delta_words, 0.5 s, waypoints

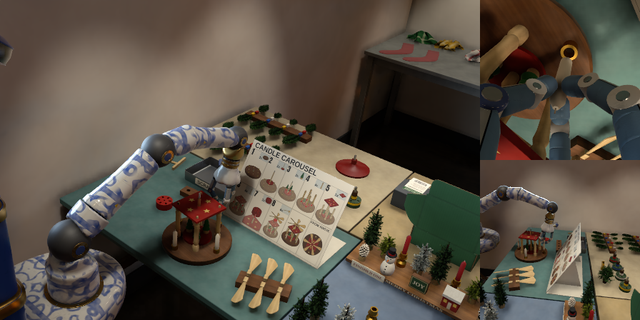R 25 1077 1511, -14 98 -13, 96 10 -28, 8, tips 0 -11 145, 9 5 145, -12 7 145. Base. Camera 1937, 4 51 86, 100 -9 0

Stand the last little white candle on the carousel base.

R left 1 down 9 near 1 open 1t500519489i477486482m523486484 B500500500
